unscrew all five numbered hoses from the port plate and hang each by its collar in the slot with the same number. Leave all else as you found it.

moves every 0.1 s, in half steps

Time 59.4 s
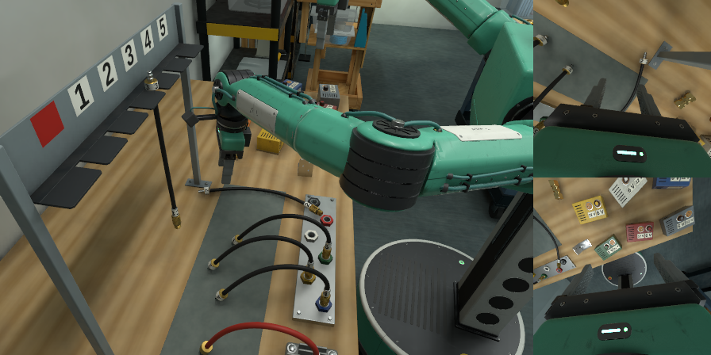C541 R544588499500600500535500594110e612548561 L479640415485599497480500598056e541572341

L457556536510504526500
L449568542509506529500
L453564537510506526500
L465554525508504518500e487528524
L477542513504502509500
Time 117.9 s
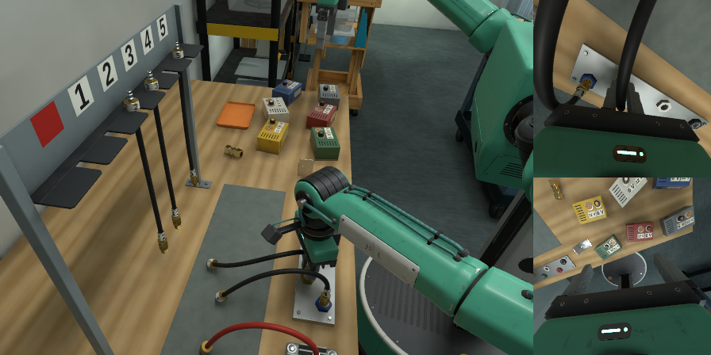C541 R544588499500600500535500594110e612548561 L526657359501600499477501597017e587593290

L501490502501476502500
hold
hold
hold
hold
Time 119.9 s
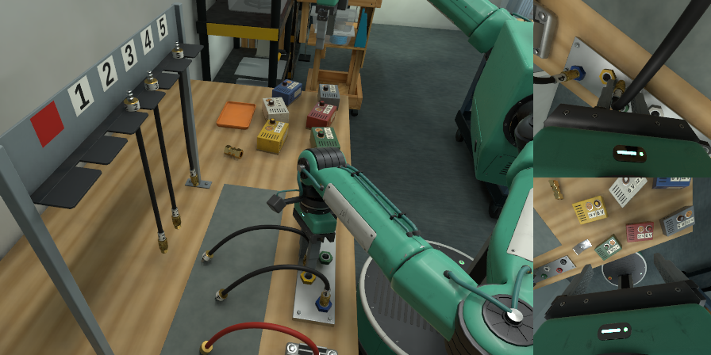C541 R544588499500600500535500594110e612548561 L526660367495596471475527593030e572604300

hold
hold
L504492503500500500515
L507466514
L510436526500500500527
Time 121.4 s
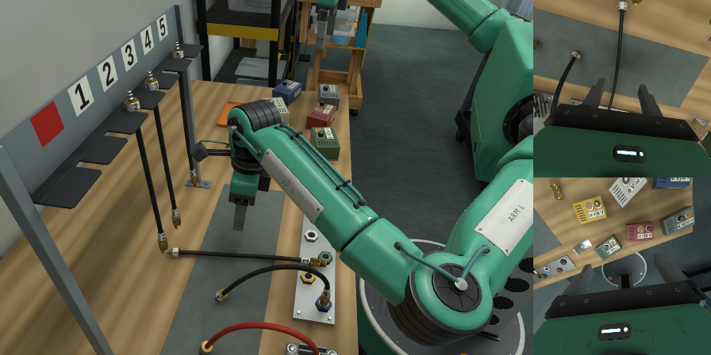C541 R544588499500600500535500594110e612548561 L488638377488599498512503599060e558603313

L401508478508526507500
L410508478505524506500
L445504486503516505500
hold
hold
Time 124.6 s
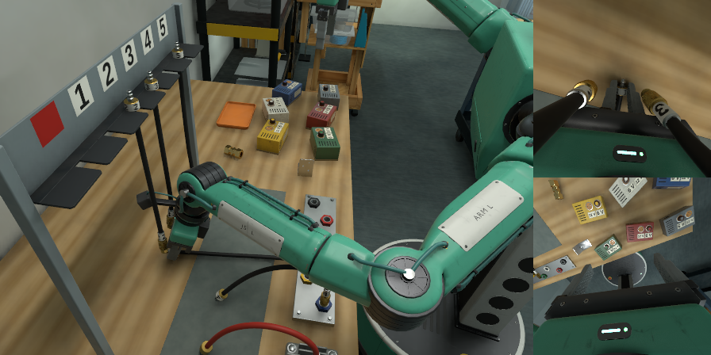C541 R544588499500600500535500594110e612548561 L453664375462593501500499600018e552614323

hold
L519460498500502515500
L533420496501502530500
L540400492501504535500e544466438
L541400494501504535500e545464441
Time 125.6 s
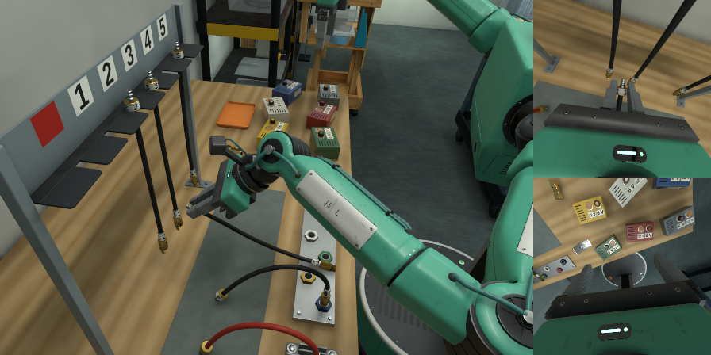C541 R543588499500600500535500594110e612548561 L468627372424564505506499600018e573601299

L538400496502504537500
L532400494503504534500
L532396492503504534500
L526392490502504537500
L516390488504504536500
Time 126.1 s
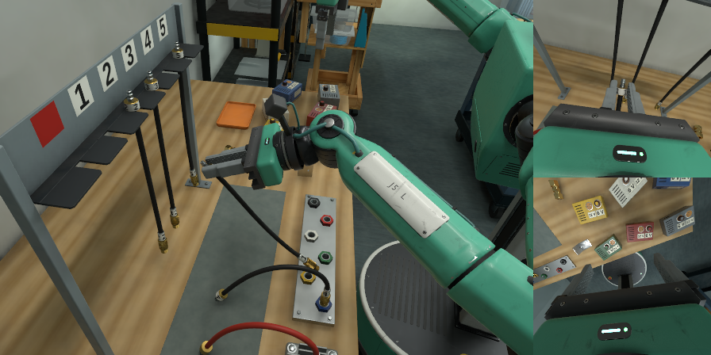C541 R544588499500600500535500594110e612548561 L477596370406532510510500599018e585593291

L504388485504504533500
L491390480504504533500
L481396474504504531500
L473404466503504530500
L465430454502504523500
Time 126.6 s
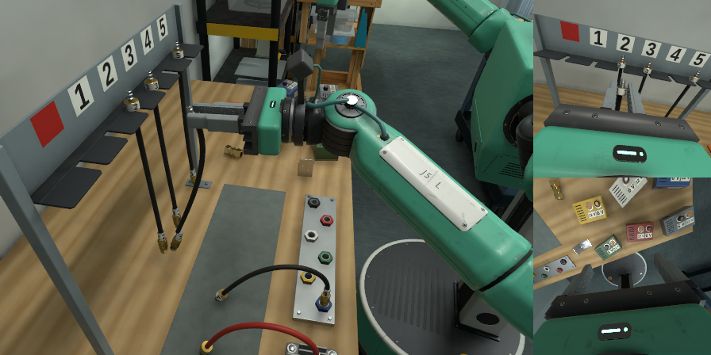C541 R543588499500600500535500594110e612548561 L474570364401505514514499599018e589589289

L460460443502502514500
L457480436502500510500
L458490438502500508500
L476496463500500504500
hold
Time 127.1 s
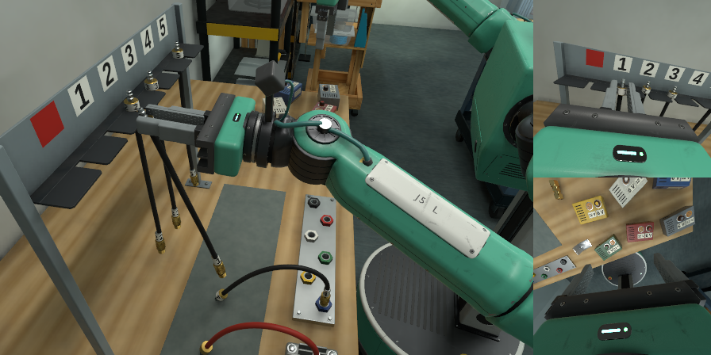C541 R543588499500600500535500594110e612548561 L462562348402493516516500599018e591588288

L504496503
hold
hold
hold
hold
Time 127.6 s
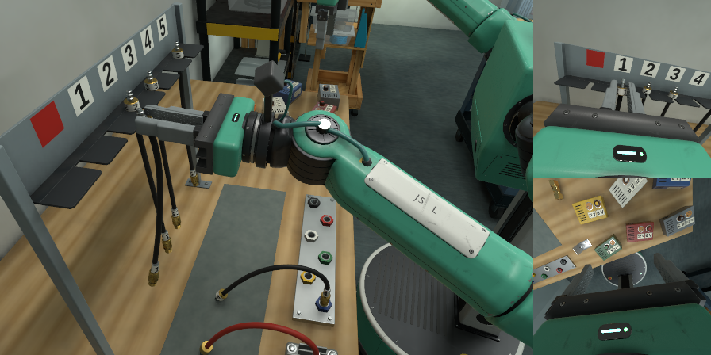C541 R543588499500600500535500594110e612548561 L462562348401493516516500599018e591588288

hold
L485496505
L466496507
L460498508
L461496507e458516519
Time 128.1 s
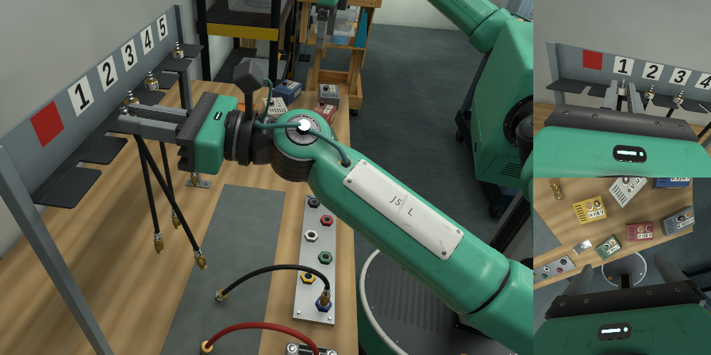C541 R544588499500600500535500594110e612548561 L457562349401493516516500599018e585592291

L462494509
L467496509500502500500
L478506506500502500500
L492510502
L501508502
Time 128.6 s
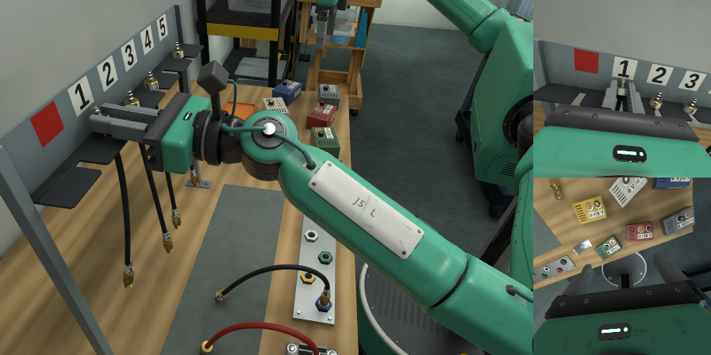C541 R543588499500600500535500594110e612548561 L448563350402493516517500599018e578595295

L504502500500500500522
L504500500
hold
hold
hold
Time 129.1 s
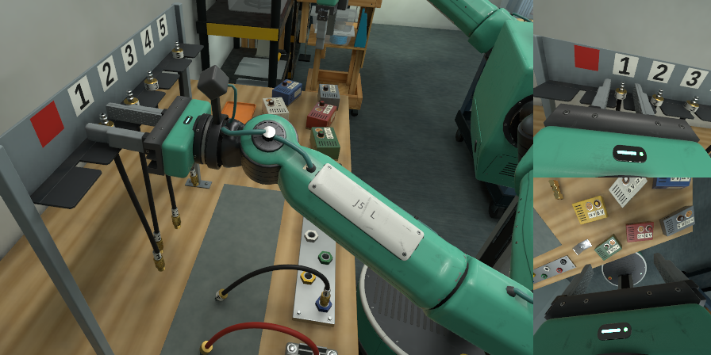C541 R544588499500600500535500594110e612548562 L448565350402493516517500599040e578595295

L504496503
hold
hold
hold
hold
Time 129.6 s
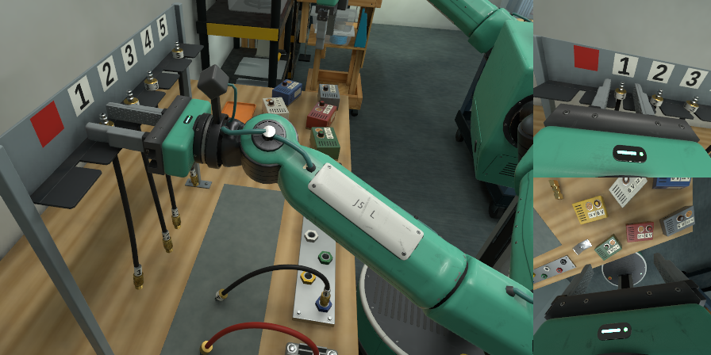C541 R544588499500600500535500594110e612548561 L448565350402493516516500599040e578595295

hold
L504496500
hold
hold
hold
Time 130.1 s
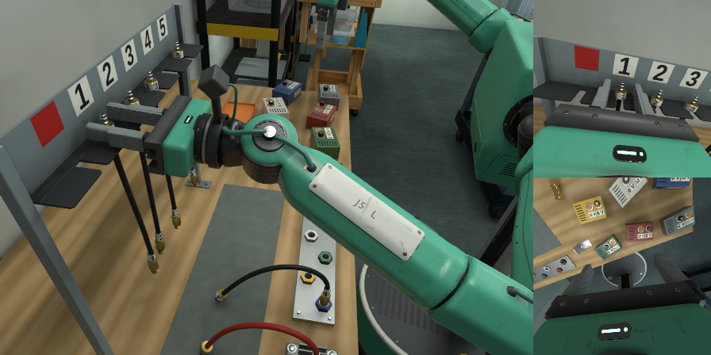C541 R544588499500600500535500594110e612548561 L448565350402493516516500599040e578595295

L550492494
L595492486
L610504484496502491500
L600524491491504480500
R501500502 L578542497489506472500
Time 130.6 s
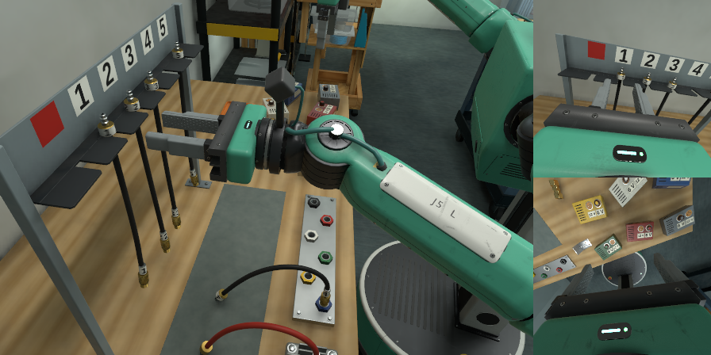C541 R544588499500600500535500594110e612548562 L469566347402501518518502598040e598585285

L560552501487508467500
L554554503486510465500
R503498501 L554554503486508465500
L554552501486508465500
L554552501486508465500
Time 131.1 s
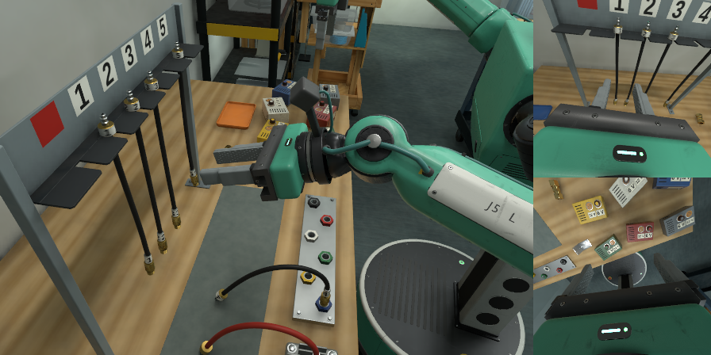C541 R544588499500600500535500594110e612548561 L484581347409534522526507596040e611574283

L553552500486508465500e516478501
L551550500487508467500e513490499
L553550500488508464500e505488502
L555550499488508464500e504486503
L555548499487508467500e499492503
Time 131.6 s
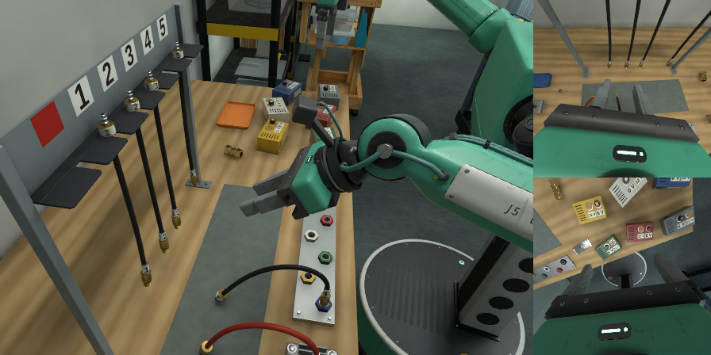C541 R543588499500600500535500594110e612548561 L496595347425562522534509593040e615569283

L555546499487508467500
L555548499486506465500
L556548498486506465500
L556548498486508465500
L556548496487508467500
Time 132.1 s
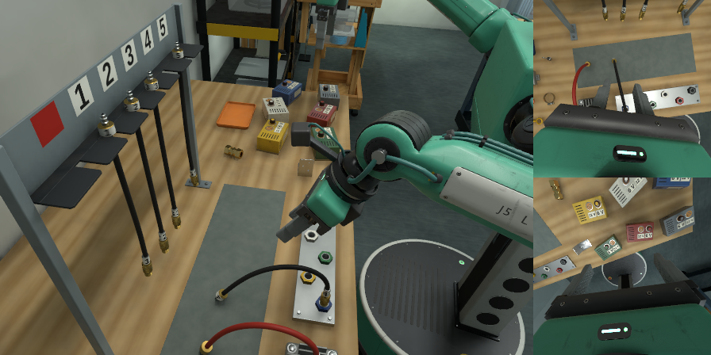C541 R543588499500600500535500594110e612548561 L512610346453587516545508589040e615567284

L556550496487506467500
L557552495486506465500
L554558497486508465500
L550562499487508467500
L547566498487506467500
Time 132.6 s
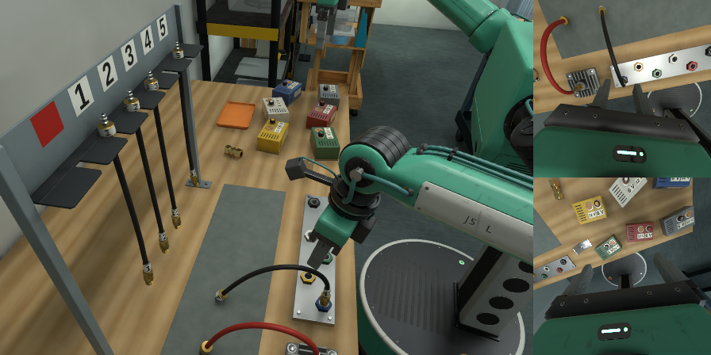C541 R543588499500600500535500594110e612548561 L527626345484599506552503585040e609567285

L543564498487506468500
L528538498491504480500
L511510499
hold
hold
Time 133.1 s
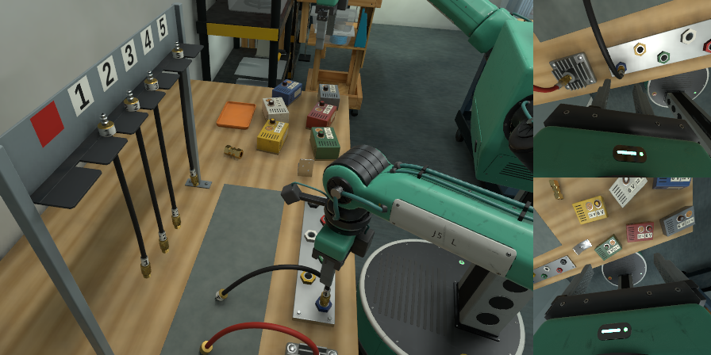C541 R544588499500600500535500594110e612548561 L533636344500600500555500583040e604571285

hold
hold
L500498500
L500498500
hold
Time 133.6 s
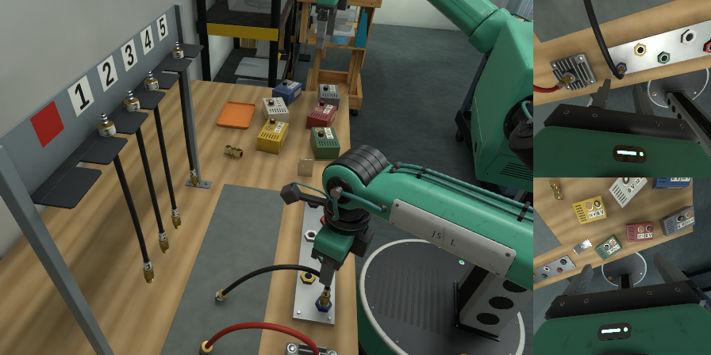C541 R543588499500600500535500594110e612548561 L532636344500600500555500583040e604571285

hold
hold
L500536500500516500500
L500572500500532500500
L500580500500536500500
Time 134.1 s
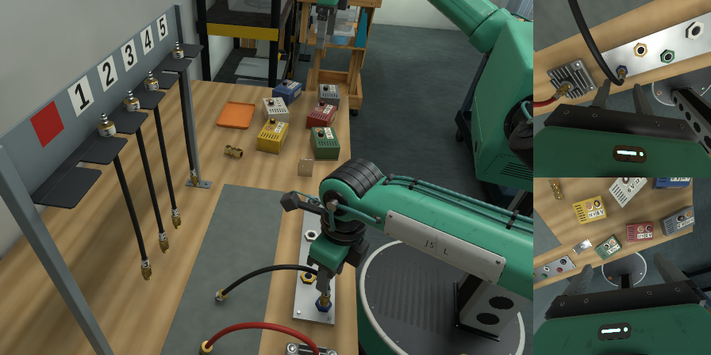C541 R544588499500600500535500594110e612548561 L532644344500600500565500576040e603572285

L500568500500536500492
L503552501500536500500
L504538503500542500500
L503520501501566502500
L502506499500594500500
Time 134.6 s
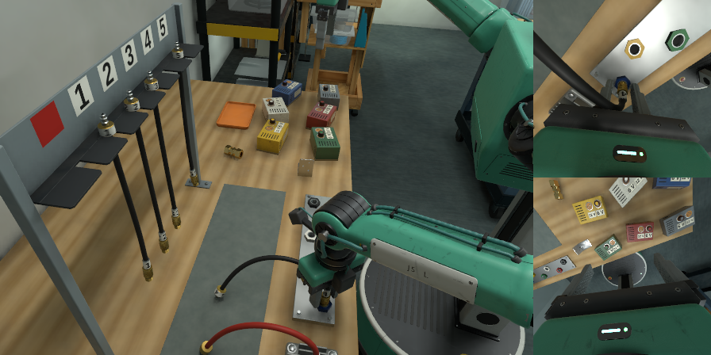C541 R544588499500600500535500594110e612548561 L532657344500600500588500548032e600576286

L503498501500606500500
L503498501500602500497
L503496501500564500500
hold
hold
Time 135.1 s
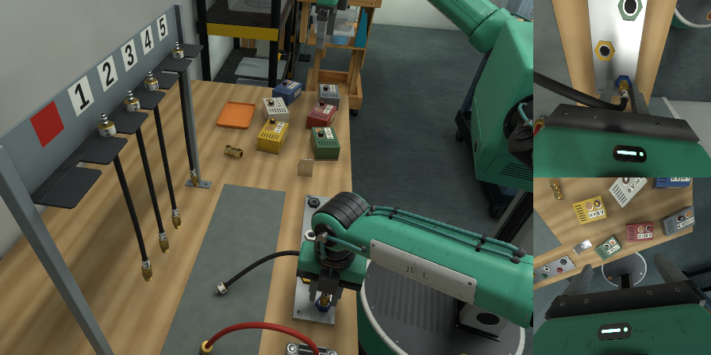C541 R543588499500600500535500594110e612548561 L532657344501600500596499473030e599576286

hold
hold
L503498501
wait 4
L504498500
hold
hold
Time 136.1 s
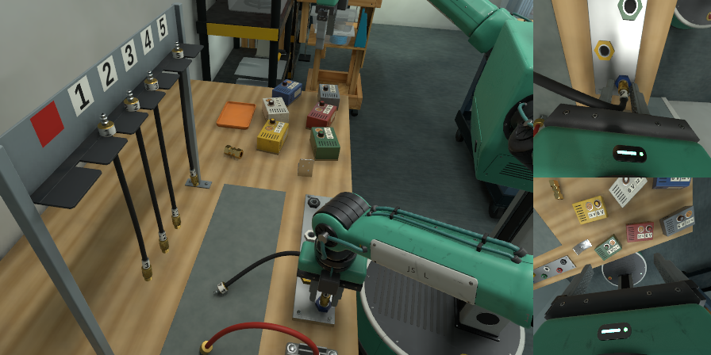C541 R543588499500600500535500594110e612548561 L532657344501600500597500474030e600575286

hold
L503498501499456503470
L503498501499408503500
L501498502501392502500
L501498502500392500500
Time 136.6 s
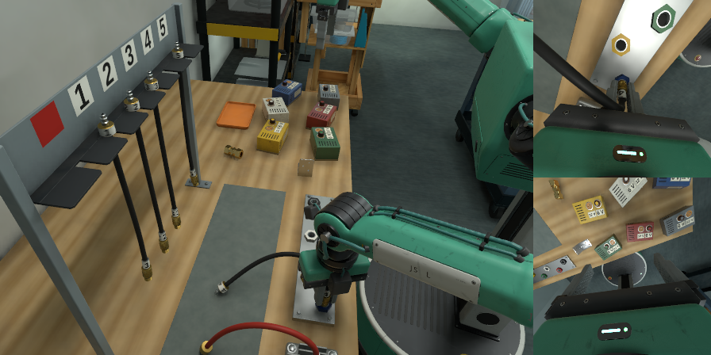C541 R544588499500600500535500594110e612548561 L532657344500600500596500528017e600575286

L501498502500392500500
L501498502501390502500
L501498502500392500500e497512499
L501498502500392500500
L502498504499390503500
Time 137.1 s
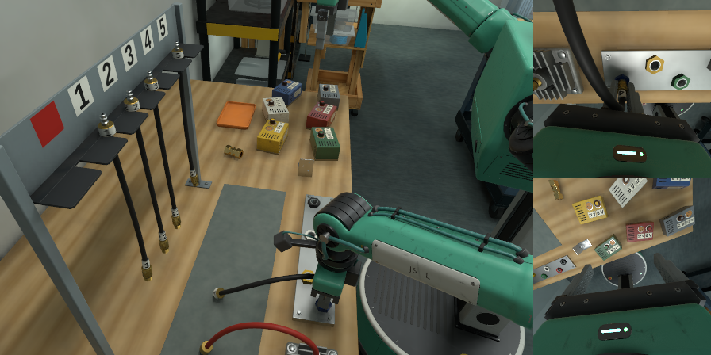C541 R544588499500600500535500594110e612548561 L532657344500600500524500597017e600575286

L502498504498392501500
L502498504500392500500
L502498504500390500500
L502498504498390501500
L502498504498396501500
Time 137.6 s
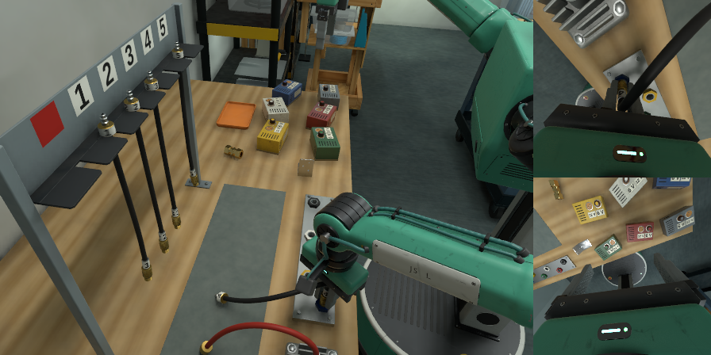C541 R544588499500600500535500594110e612548561 L532657343500600500427500569017e600575286

L500498504500422500500
L500498504500458500514
L500498504500524500500
L501498502500582500500
L503498501501604502500
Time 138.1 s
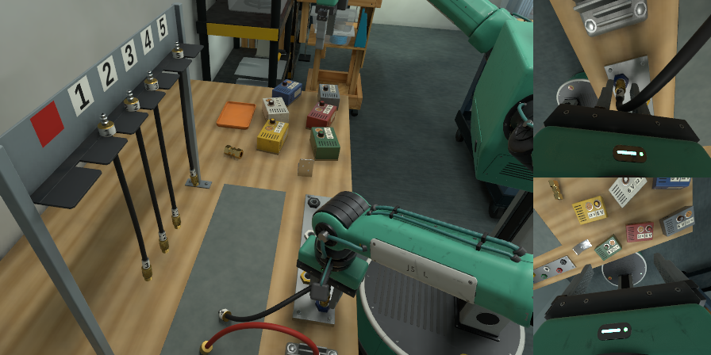C541 R543589500500600500535500594110e612548562 L532657344501600500417500556031e599575286

L504498500501610502500
L504498500500610500500
L503498501499610498500
L501498502500610500500
L502498499500608500500e499512498
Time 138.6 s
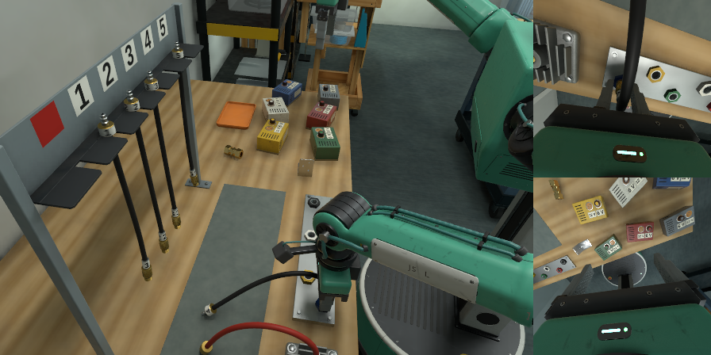C541 R543588499500600500535500594110e612548561 L532657344500600501516499599031e600575286

L504498498500610500500
L503498501500608500500
L501498502500610500500
L501498502500610500500
L503498501500608500500
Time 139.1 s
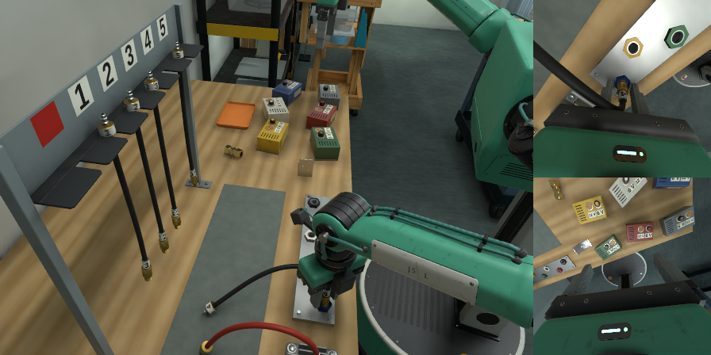C541 R543588499500600500535500594110e612548561 L532657344501600500594499535031e600576286

L503498501501604502500
L503498501501578502500
L504496500498542501469
L503498501498478501500
L503498501500418500500
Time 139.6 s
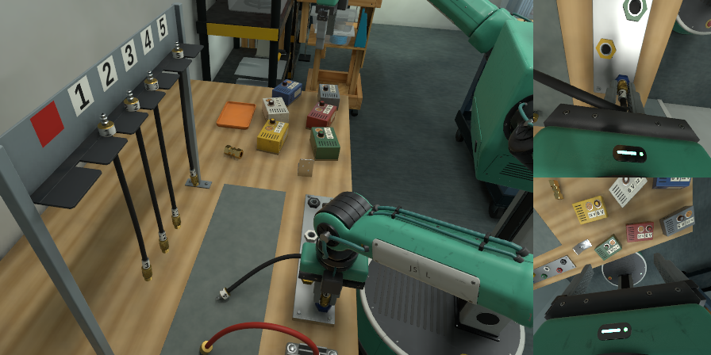C541 R544588499500600500535500594110e612548561 L532657344500600500599500488017e600575286

L501498502500394500500
L501500502498390501500
L501500502500390500500
L501500502500390500500
L501500502500390500500
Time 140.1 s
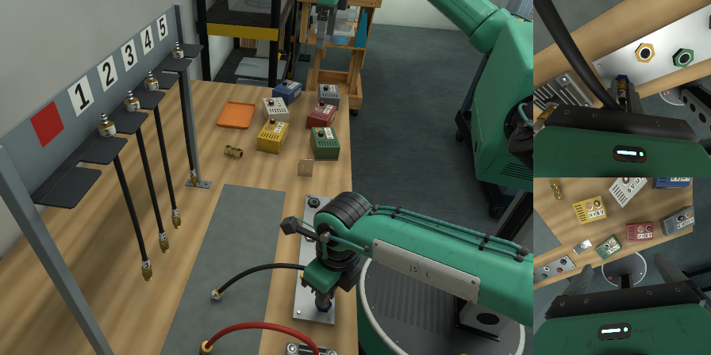C541 R544588499500600500535500594110e612548561 L532657344500600500561500579017e600575286

L501500502500390500500
L502500504498392501500
L502500504498392501500e496510500
L502500504500390500500
L502500504501392502500
